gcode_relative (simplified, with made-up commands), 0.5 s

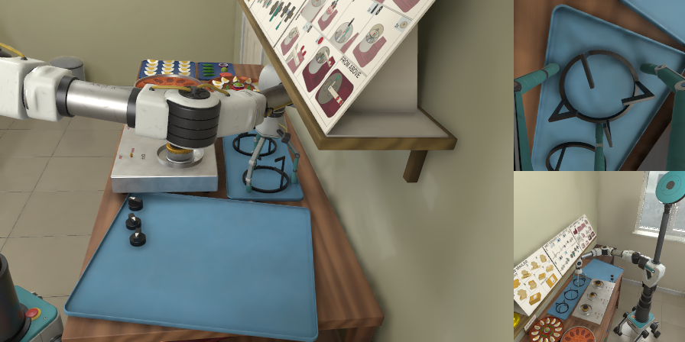R 553 -573 14, 1 1 -100, -37 93 1, 149, tips 0 -81 199, 71 41 199, -69 40 200. Base. Camera -391 -966 665, 78 35 -53, 45 -89 8

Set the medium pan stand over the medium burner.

G91 G1 X-0.2 Y0.5 Z-0.3 A0.0 B0.2 C0.1 S126.8
M100 (thumb) 0.0 9.3 0.0
M100 (index) -7.2 -3.9 0.1
M100 (middle) 7.0 -3.8 -0.1
